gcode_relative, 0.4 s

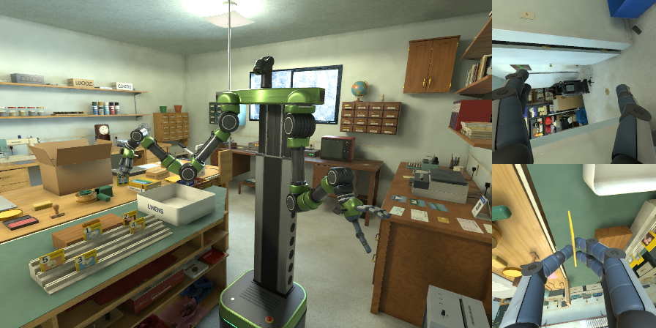R 514 -627 217, 37 10 -92, -5 99 9, 0, tips 0 -8 145, 12 8 146, -12 8 147. L 369 636 196, 55 78 -31, -18 -25 -95, 126, tips 0 75 145, 12 -74 147, -12 -74 147. Base. Camera 1232 745 587, -79 -57 -22, -59 81 1

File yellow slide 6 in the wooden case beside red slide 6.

T1 G91 G1 X-92.3 Y-15.9 Z0.2 A-0.3 B-0.4 C0.0 S0.0
T1 M100 (middle) 0.0 -1.3 -1.0
